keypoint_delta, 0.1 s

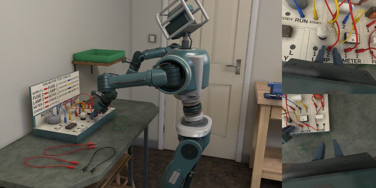R -95 475 1929, -41 91 8, 19 0 98, 26. L -286 624 1717, -57 77 29, 45 0 89, 25. Base. Camera 701, 0 27 96, 100 -1 0

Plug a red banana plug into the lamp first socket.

R500500500 L503495498499500501499500501 B500500500
